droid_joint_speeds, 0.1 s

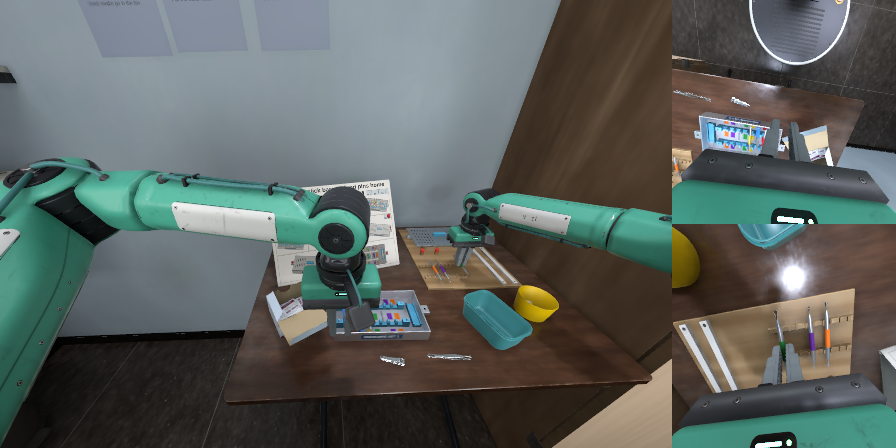R joints 106 49 -117 74 -76 78 22, 691 -428 830, 1 0 -100, 0 100 0, 7. L joints 109 17 -88 118 109 -88 101, 388 -22 952, 0 0 -100, 1 100 0, 14. Torso joints 482. Base. Camera 146 -5 1298, 86 -3 -50, -4 -100 0

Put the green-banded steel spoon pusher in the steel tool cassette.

[0.09, 0.01, 0.03, 0.65, -0.10, -0.03, 0.63, 1.00, 0.00, 0.00, 0.00, 0.00, 0.00, 0.00, 0.00, 0.87, 0.000, 0.000, 0.000, 0.00]
